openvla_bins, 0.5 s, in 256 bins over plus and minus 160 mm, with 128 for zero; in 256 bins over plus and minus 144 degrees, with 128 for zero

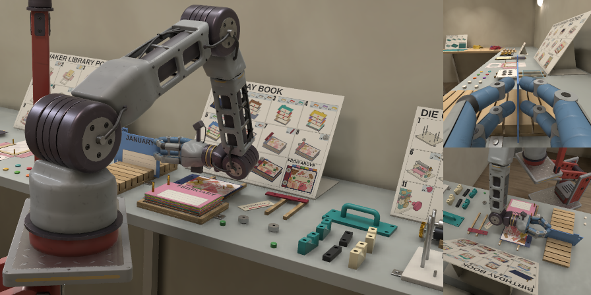R -170 1 1676, -87 -13 47, 49 -21 85, 5, tips 18 -10 147, 18 11 147, -18 12 147, -18 -11 147. Base. Camera 557, 6 -96 -27

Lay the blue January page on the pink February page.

148 102 111 128 128 128 0 128 147 116 128 101 110 128 101 111 128 154 111 128 128 128
